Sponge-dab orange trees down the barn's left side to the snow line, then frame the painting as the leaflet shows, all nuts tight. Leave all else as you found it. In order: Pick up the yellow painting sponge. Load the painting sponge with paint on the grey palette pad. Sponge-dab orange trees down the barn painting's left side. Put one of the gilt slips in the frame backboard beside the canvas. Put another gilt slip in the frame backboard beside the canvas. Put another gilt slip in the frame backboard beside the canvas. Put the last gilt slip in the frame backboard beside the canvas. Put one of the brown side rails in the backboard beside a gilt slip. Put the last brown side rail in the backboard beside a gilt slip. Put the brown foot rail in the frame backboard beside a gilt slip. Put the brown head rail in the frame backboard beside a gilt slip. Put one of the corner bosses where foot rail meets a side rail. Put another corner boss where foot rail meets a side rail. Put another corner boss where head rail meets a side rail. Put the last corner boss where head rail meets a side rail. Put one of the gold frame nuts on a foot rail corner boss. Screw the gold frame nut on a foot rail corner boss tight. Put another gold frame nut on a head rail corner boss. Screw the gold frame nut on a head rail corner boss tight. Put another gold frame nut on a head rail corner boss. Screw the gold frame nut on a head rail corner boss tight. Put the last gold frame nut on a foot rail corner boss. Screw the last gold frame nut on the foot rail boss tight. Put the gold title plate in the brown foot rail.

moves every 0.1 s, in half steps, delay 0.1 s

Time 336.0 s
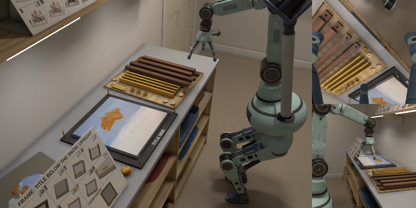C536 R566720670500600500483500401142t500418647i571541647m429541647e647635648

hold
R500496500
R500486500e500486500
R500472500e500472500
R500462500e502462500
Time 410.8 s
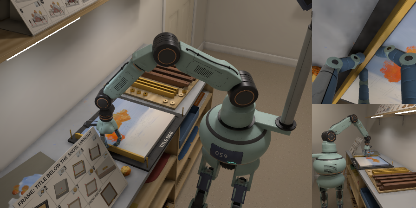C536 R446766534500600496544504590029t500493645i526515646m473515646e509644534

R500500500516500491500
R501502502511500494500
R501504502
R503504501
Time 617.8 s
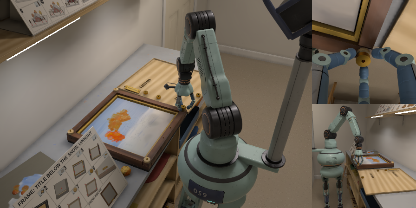C536 R536760601503600500556499583033t500475647i521512646m479512647e541626552

R500500500496386500500
R500500500498386501500
R500500500498386501500
R500500500497386499500
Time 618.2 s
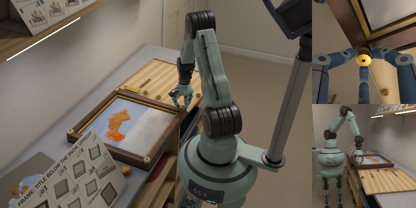C536 R536760601502600500472501596033t500475647i521512646m479512647e541626552

R500500500497384499500
R500500500497386499500
R500500500497388499500
R500500500497386499500
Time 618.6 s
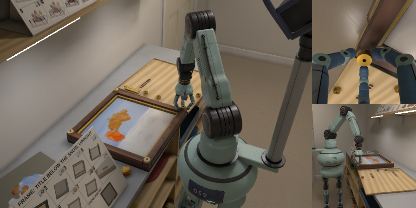C536 R536760601503600500409503540033t500475647i521512646m479512647e541626552

R500500500497384502500
R500500500497388502500
R500500500497386499500
R500500500497384499500
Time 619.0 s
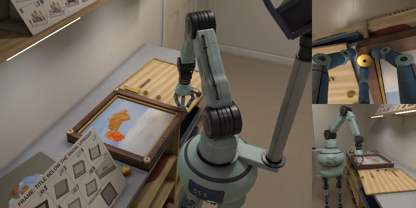C536 R536760601502600499410502456033t500475647i521512646m479512647e541626552

R500500500498386501500
R500500500498388501500
R500500500498412501500
R500500500500458500500
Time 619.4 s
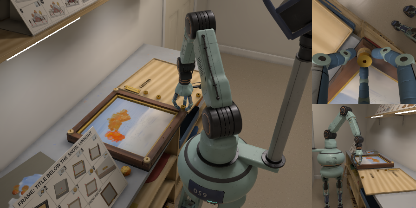C536 R536760601502600499474500403033t500475647i521512646m479512647e541626552

R500500500
hold
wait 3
R500502500
hold
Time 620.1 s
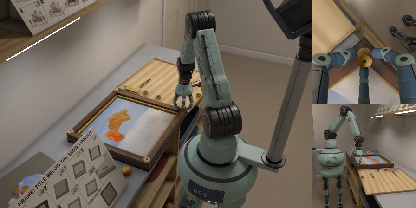C536 R536760601502600500484500401033t500475647i521512646m479512647e541626552

hold
hold
Rt500505500i496498500m504497500
hold
Rt500505500i496498500m505498500
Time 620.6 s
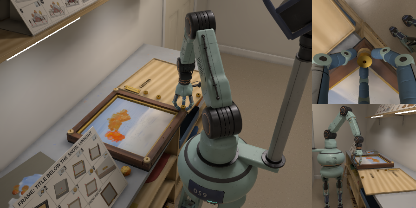C536 R536760601502600500484500401028t500478647i519511646m480511647e541626552

Rt500501500i499499500m502499500
Rt500503498i496497498m506497497
Rt500506497i492495496m509495495
R500500500500526500500t500503499i495497498m506497498
R500500500502572499500t500503499i495497498m506497498
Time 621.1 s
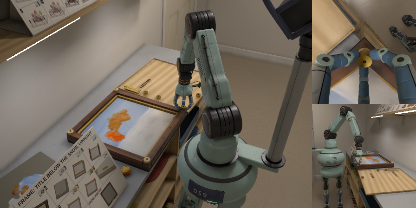C536 R536760601502600500482500402022t500482646i517509646m483509646e541626552

R501502502502604499500t500504498i493497497m507496497
R500502500503612501500t500506498i491497496m508495496
R500500500503614501500t500506497i490496495m509494495
R500500500502614499500t500507497i489496495m509493495
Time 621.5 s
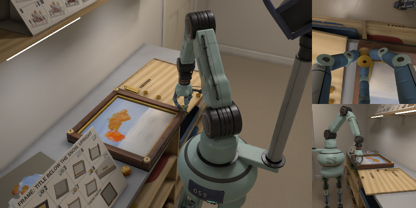C536 R536760601502600500418502442021t500482646i517509646m484510646e541626552

R500500500502614499500t500508497i488495495m510493495
R500500500503612501500
R501500502503616501500
R499500503502614499500
